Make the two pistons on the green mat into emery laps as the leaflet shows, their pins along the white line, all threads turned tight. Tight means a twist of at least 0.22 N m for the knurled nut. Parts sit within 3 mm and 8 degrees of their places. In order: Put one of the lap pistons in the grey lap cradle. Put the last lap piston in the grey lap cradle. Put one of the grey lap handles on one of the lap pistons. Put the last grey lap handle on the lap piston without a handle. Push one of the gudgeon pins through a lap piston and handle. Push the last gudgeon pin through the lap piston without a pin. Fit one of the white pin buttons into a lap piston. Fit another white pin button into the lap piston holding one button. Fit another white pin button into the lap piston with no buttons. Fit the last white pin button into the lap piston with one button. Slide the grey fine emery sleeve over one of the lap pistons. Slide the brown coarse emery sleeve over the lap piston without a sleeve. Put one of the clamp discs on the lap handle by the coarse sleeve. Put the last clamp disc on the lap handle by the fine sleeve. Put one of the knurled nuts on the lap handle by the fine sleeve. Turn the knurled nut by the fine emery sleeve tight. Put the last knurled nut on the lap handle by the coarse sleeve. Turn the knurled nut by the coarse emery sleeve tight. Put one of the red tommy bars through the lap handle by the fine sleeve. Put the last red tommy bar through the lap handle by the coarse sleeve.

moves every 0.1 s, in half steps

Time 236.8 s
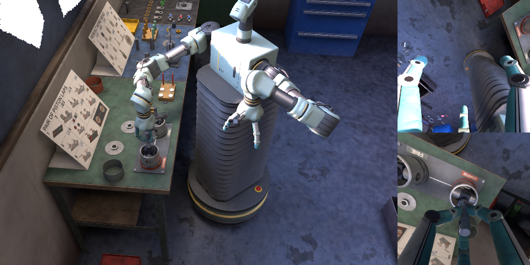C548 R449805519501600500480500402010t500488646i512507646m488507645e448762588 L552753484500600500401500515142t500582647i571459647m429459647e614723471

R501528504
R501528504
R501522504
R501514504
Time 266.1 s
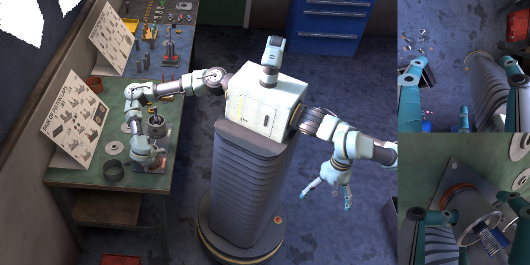C548 R449836514503585552506448585090t500487627i564535642m437535642e437770551 L612753416500600500402500478142t500582647i571459647m429459647e675724425

hold
hold
R500498498
R499498477
R499498457e502498453
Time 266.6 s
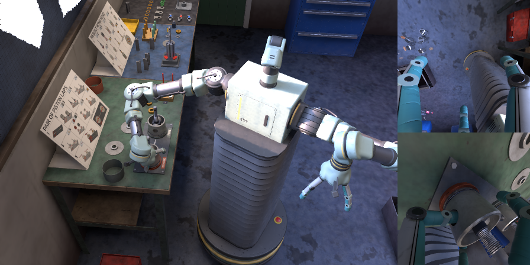C548 R449836514503585553506447585090t500487627i564535642m437535642e437770550 L612753416500600500402500478142t500582647i571459647m429459647e675724425

R498498459i500500501e502496453
Ri498500503m501500503e501494467
R500498492i496499504m504499504
hold
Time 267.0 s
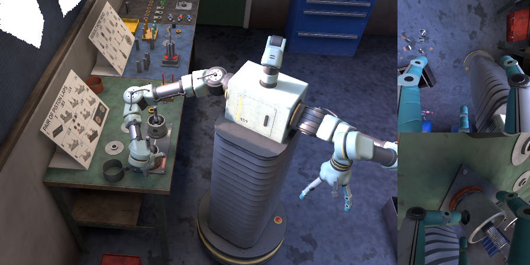C548 R448836508503585553506447584090t500486627i563536644m437535644e437769545 L612753416500600500402500478142t500582647i571459647m429459647e675724425

Ri499500502m501500502
hold
Ri502501501m498502501
Ri501501501
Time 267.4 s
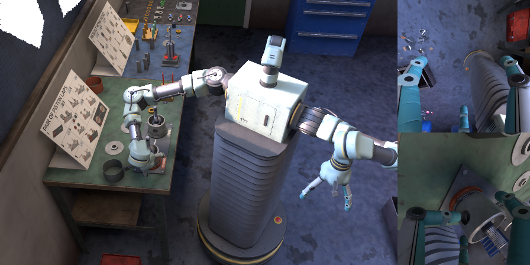C548 R448836508503585553506447585090t500486627i563536646m437536646e437769544 L612753416500600500402500478142t500582647i571459647m429459647e675724425

hold
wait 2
R500486492t500479509i492496500m508495500
R497468483i490494500m511494500
R497430485i490494500m511494500e490440480
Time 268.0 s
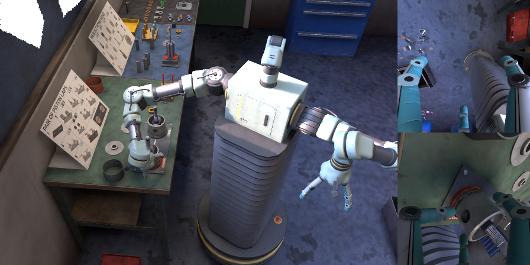C548 R448834506503585553506447585091t500471635i557533647m444533646e437768543 L612753416500600500402500478142t500582647i571459647m429459647e675724425

R493396503i490494500m511494500e485402495
R485374534i490494500m511494500e484378529
R476376566t500499502i490494500m511494500e489376561 Le498496500
R462408602t500495505i490494499m510494497e497414595
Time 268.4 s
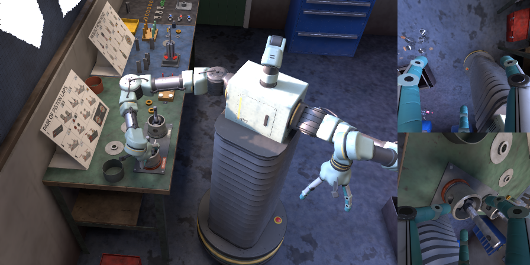C548 R446816509503585552506448585075t500465637i545526647m457525646e434750547 L612753416500600500402500478142t500582647i571459647m429459647e675723425

R453448629i490494495m510494493e505458622
R446486644t500497503i489494491m510494489e514494638
R445508648502502500500i488494487m509494489
R445520648505512505500t500506498i495497500m504497500
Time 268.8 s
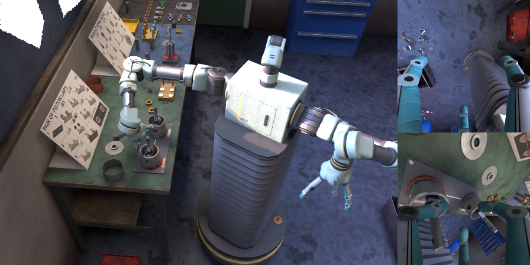C548 R437811531503585552507448585057t500460641i531518637m470517636e436746569 L612753416500600500402500478142t500582647i571459647m429459647e675724425

R448524651508528510500t500502497i499499497m502499497
R452526651514552521500t500504494i498499496m502499497
R458526651520572531500t500502495i498499494m502499496
R468526643528590543500t500503496
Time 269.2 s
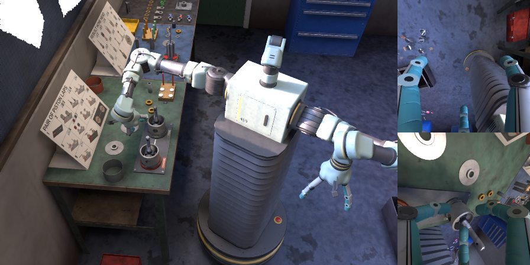C548 R429815556509582556532444577048t500466636i527516633m473515633e442749588 L612753416500600500402500478142t500582647i571459647m429459647e675724425

R475522632536600550500t500503497
R482520617544604556500t500504500i494497498m505497498
R487518603547604561500t500508499i487493494m512493494
R493516593550600564500t500500499i501500500m499501500
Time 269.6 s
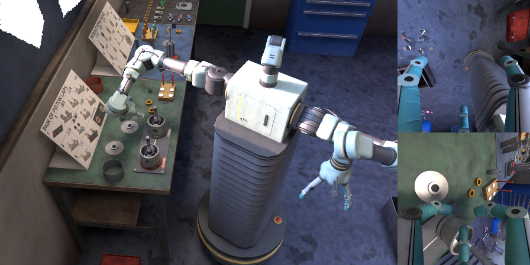C548 R425819576521573565581449530037t500471634i522513630m478512630e445750595 L611753416500600500402500478142t500582647i571459647m429459647e675724425

R496514587554596566500t500498499i505503502m495503502
R499514584560592568500
R500514580563588570500
R502514578567584573500
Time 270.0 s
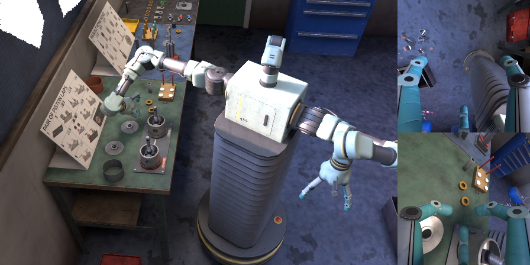C548 R425821591533561572594484470045t500469633i526515632m474515632e445751595 L611753416500600500402500478142t500582647i571459647m429459647e675724425

R504514578570580576500
R505514583574574577500
R508514588578570577500
R510516592579564580500
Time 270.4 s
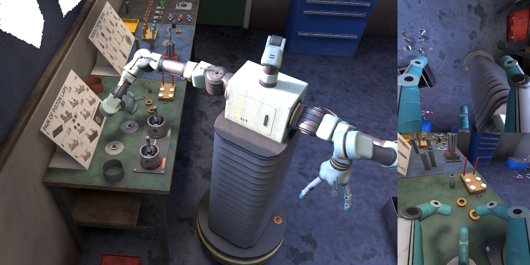C548 R426824602542548577572534439046t500469633i526516632m474515632e444753593 L611753416500600500402500478142t500582647i571459647m429459647e675724425

R512518601581558580500
R514522617583552581500
R516524630582546576500
R517530634572534566500
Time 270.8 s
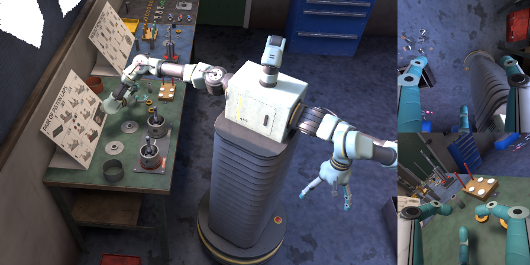C548 R428827622552530580518588455046t500469633i526516632m474515632e443757589 L611753416500600500402500478142t500582647i571459647m429459647e675724425

R515536624556524553500e502562480
R511538594539514537500
R509536563523508525500
R506524532
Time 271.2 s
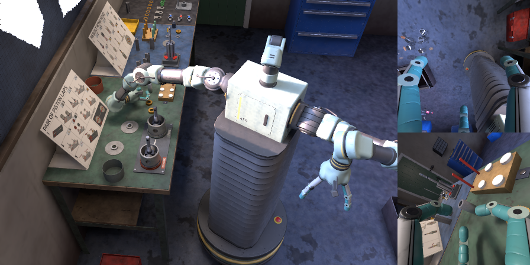C548 R430833640555521581491598481046t500469633i526516632m474515632e443768585 L611753416500600500402500478142t500582647i571459647m429459647e675724425

R503512513505500507500
R503502505502500502500
hold
hold
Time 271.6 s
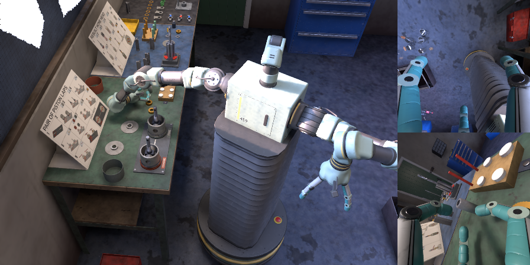C548 R430835641555520581488598483046t500469633i526516632m474515632e443770585 L611753416500600500402500478142t500582647i571459647m429459647e675724425

R502498500
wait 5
R502496498
hold
hold
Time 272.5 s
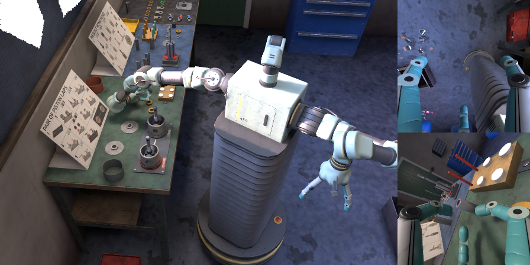C548 R430835641555521581488598483046t500469633i526516632m474515632e443770584 L611753416500600500402500478142t500582647i571459647m429459647e675724425

hold
R512500513
R519502524
R531506539
R533508546
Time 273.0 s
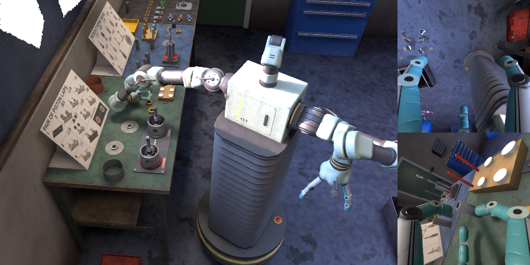C548 R432836643555520581489598483046t500469633i526516632m474515632e444770586 L611753416500600500402500478142t500582647i571459647m429459647e675724425

R532508541
R524506532
R515502517
hold
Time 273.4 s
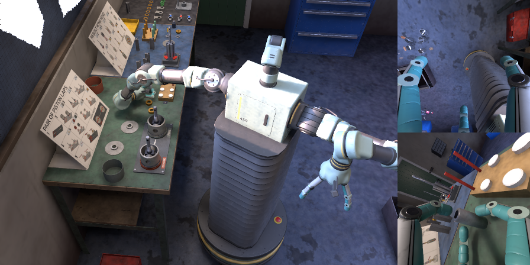C548 R437837650555520581489598483046t500469633i526516632m474515632e445770588 L611753416500600500402500478142t500582647i571459647m429459647e675724425

R504498503
hold
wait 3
R502498502t500507500i493496501m507496501
Rt500511500i490494501m510494501
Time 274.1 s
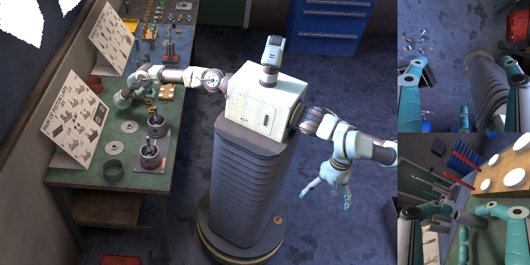C548 R437837650555521581488598483043t500471633i525515633m475515633e445770589 L611753416500600500402500478142t500582647i571459647m429459647e675724425

Rt500511500i490494500m510494500
Rt500503498i496498497m504498497
Rt500507495i492495493m508495493
Rt500512492i486491489m514492489
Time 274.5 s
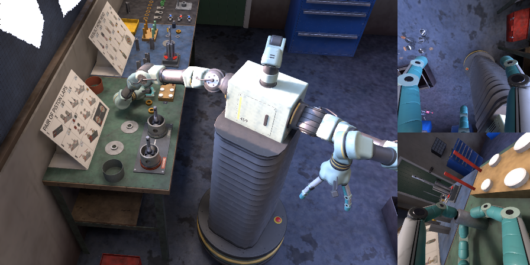C548 R437837650555520581489598483027t500478632i519511632m482510632e445770589 L611753416500600500402500478142t500582647i571459647m429459647e675724425

Rt500511494i487493491m513493491
Rt500511494i486493491m514494491
Ri485494490m515494490
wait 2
R501488496498500502500
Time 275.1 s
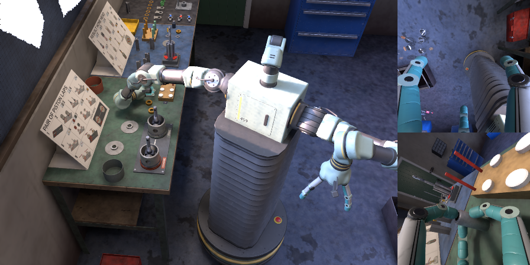C548 R437837650555520581489598484024t500480631i519509631m482508631e445770589 L612753416500600500402500478142t500582647i571459647m429459647e675724425

R500472488496500501500
R497452454488500500500
R497440418480498498500t500504497i489497494m510498494
R494434382464496495500
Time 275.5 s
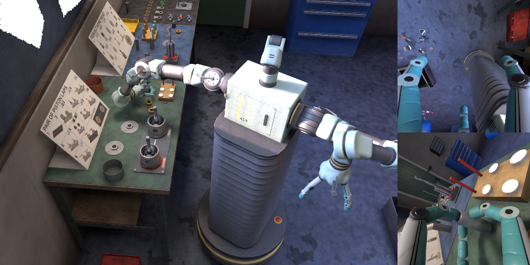C548 R436832644555524580489597478022t500483630i518509631m482508631e445760593 L611753416500600500402500478142t500582647i571459647m429459647e675724425

R494432362448492493500i488497494m511498494
R491430355428486491500t500504497i487496492m513497492
R492430353412478490500t500505497i485495491m515496491
R490432359398468491500t500506496i484495490m516495490
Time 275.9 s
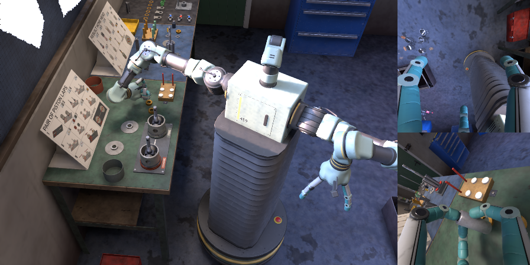C548 R434822620551550570496583444022t500483630i518509631m482509631e451747605 L611753416500600500402500478142t500582647i571459647m429459647e675723425

R494434364389458493500m516496490
R495436368387450501500e570488576
R496438371388444507500e571516572
R497438367393440514500e563538562
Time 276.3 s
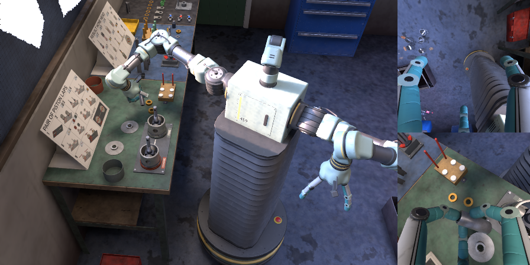C548 R433813597537584539517535408022t500484630i518510631m482509631e463743618 L611753416500600500402500478142t500582647i571459647m429459647e675724425

R496438360400438520500t500505497i483495490e550550543
R494438354414442523500m517496489e528556522
R492438351428450524500i483495489
R493438349445460521500
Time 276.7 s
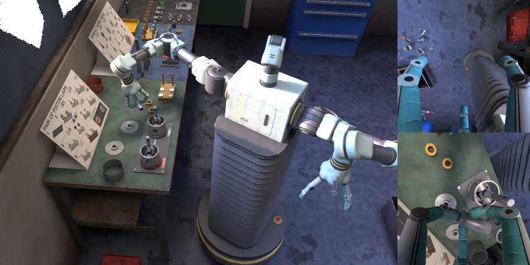C548 R431805576521598504543495410022t500484630i518510631m482509631e469751623 L612753416500600500402500478142t500582647i571459647m429459647e674723425

R493438349459470518500
R493438347475482513500e433492439
R491438347i482495489e417480417
R491438347e409472399
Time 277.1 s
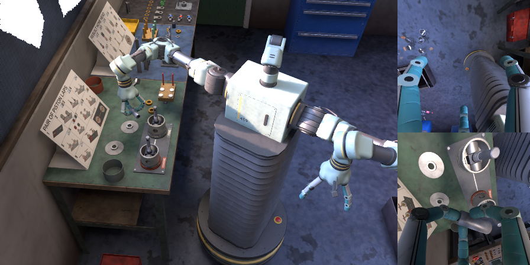C548 R429794547511598485559481422022t500484630i518510631m482509631e459751614 L611753416500600500402500478142t500582647i571459647m429459647e675724425

R491438347t500504497i482495488
R493438347498500500500m518496488
R493440349
R493442358
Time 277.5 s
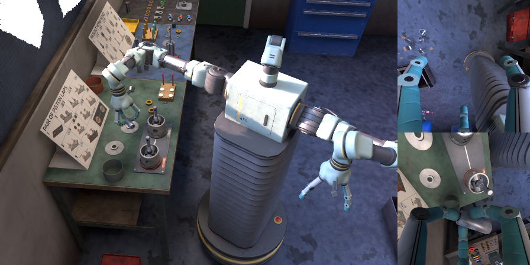C548 R427786525511598485559481422022t500484630i518509631m482509631e445745594 L611753416500600500402500478142t500582647i571459647m429459647e675723425

R494448370t500504498
R496458399m518497488
R499468428i481496488
R500480461
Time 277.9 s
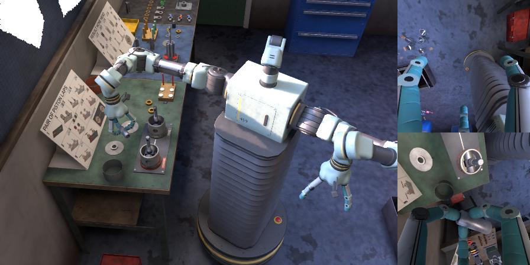C548 R426778503512598484559481422022t500484630i518510631m483509631e438740577 L611753416500600500402500478142t500582647i571459647m429459647e675724425

Rt500503498
R501494496m519497488
hold
hold
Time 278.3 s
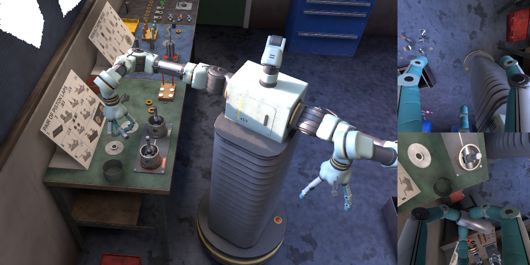C548 R426777501511598484559480422022t500484630i518510631m483509631e437740575 L612753416500600500402500478142t500582647i571459647m429459647e675724425

hold
Rm519497487 B500501497
B499503489
Rt500502498 B497506477
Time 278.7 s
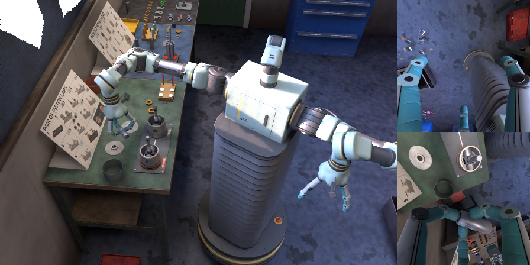C548 R425777504511598484557480421022t500484630i518510631m483509631e439740577 L610753415500600500402500480142t500582647i571459647m429459647e674724424

Ri481497488 B496510466
Rt500502499 B495513455
B494516445
B493518437
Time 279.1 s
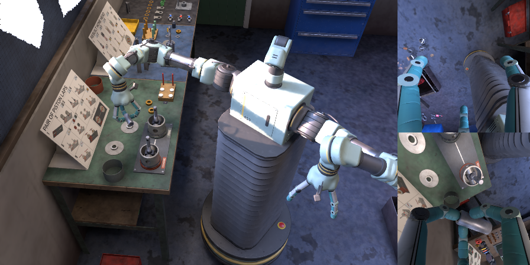C548 R430777525509598482545480413022t500484630i518510631m482509631e451740593 L599753410500600500400500495142t500582647i571459647m429459647e665724411

Rm519498488 B493520430
B493521425
B492522423
Rt500501499m519498487 B492522422
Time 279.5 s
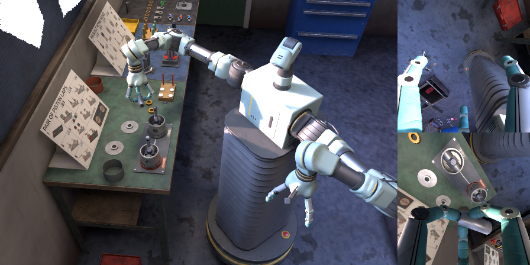C548 R440777551505598481528480406022t500484630i518510631m483509631e477740616 L583753405500600500401500514142t500582647i571459647m429459647e646724392

B493522423
B493521426
Ri481498488 B493520431
B493518438
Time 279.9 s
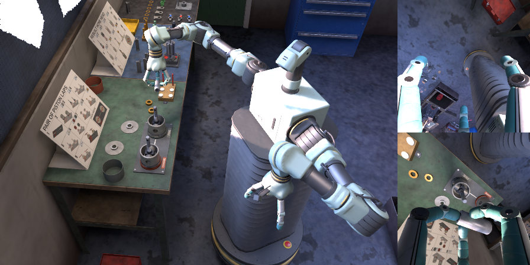C548 R459777580500598480504480402022t500483630i518510631m483509631e508740633 L563753404500600500408500538142t500582647i571459647m429459647e623723377

Rm519499488 B494515447
Rt500501500 B495512456
B497510467
Rm519498488 B498506479
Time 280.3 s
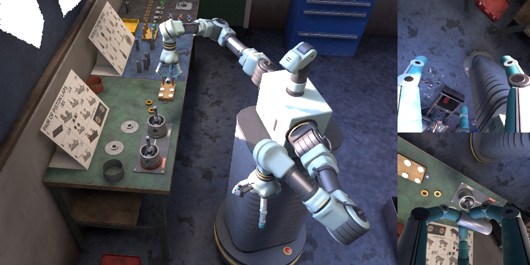C548 R471777593498598480492480402022t500484630i518510631m483509631e529740640 L553753405500600500413500549142t500582647i571459647m429459647e607723371

B499502491
hold
hold
hold
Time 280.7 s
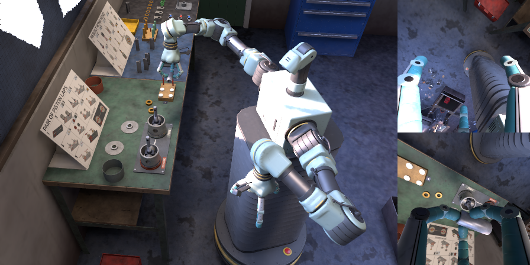C548 R472777594498598480491480402022t500484630i518510631m483509631e531740641 L552753406500600500413500550142t500582647i571459647m429459647e605724370

Ri480498487
hold
Ri481498488
Rm519499488
hold
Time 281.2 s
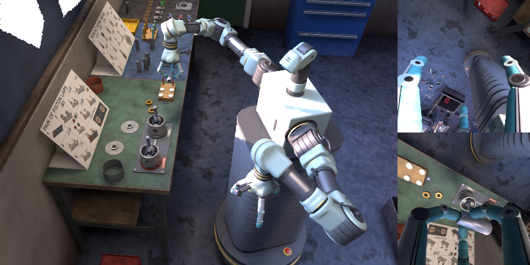C548 R472777594498598480491480402022t500484630i518510631m482509631e531740641 L553753406500600500413500550142t500582647i571459647m429459647e606724370

hold
R498512500
R492532500
R483566503
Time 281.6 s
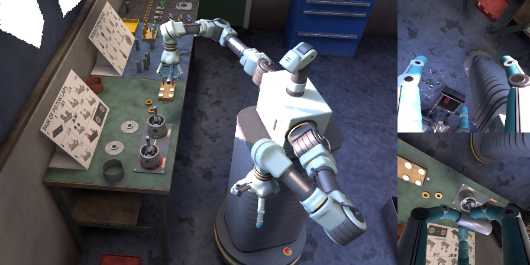C548 R471780594498598480491480402022t500484630i518510631m482509631e531740641 L553753406500600500413500550142t500582647i571459647m429459647e606724370

R475594503
R469614504
R465624503500498500500
R464628505
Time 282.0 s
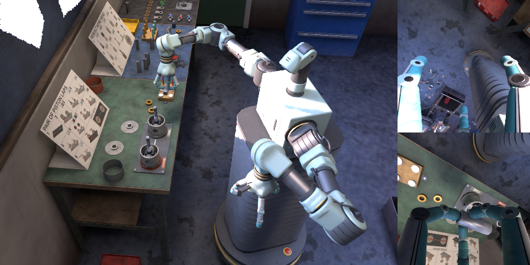C548 R465799594499598480492480402022t500484630i518510631m482509631e529746640 L552753406500600500413500550142t500582647i571459647m429459647e606724370

R465628503
R464628505500498502500
R465626503
R467620503
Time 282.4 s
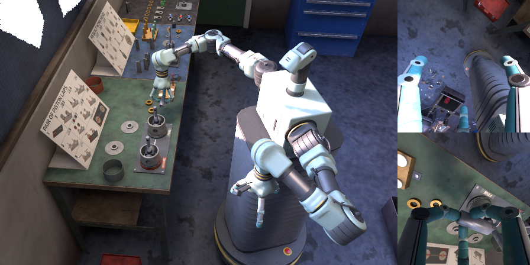C548 R459821595499598480493480402022t500484630i518510631m482509631e524753636 L552753406500600500413500550142t500582647i571459647m429459647e606724370

R471608502e466540468
R477584503
R485558503
R492532500
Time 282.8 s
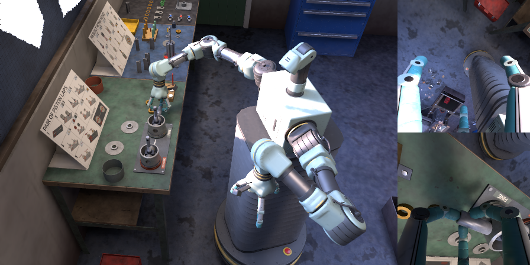C548 R455835595499598480493480402022t500484630i518510631m482509631e520759632 L552753406500600500413500550142t500582647i571459647m429459647e606724370

hold
hold
R502496500
hold
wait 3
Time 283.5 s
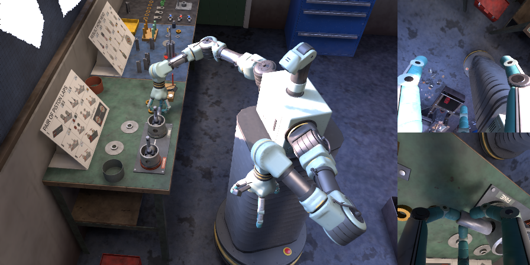C548 R455836595498598480493480402022t500484630i518510631m482509631e520760631 L552753406500600500413500550142t500582647i571459647m429459647e606724370

R503496496515498499500
R503496495525498497500
R504494493525498497500
hold
